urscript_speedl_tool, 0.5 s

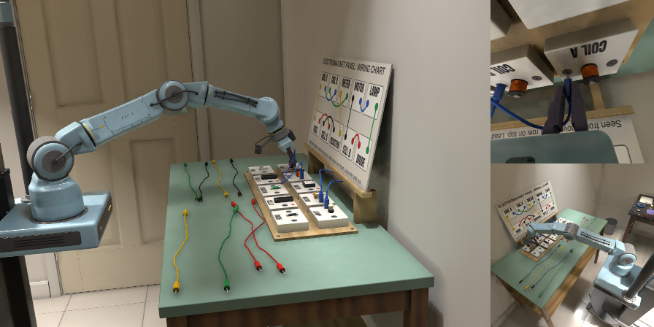R 142 432 1697, 43 90 6, -12 -1 99, 11. Base. Camera 1304, -1 25 97, 100 6 0

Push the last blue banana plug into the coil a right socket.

speedl(in_tool([0.008, 0.000, 0.017, 0.00, 0.00, 0.00]), a=5)
rq_move(255)
set_base([0.000, 0.000, 0.000])
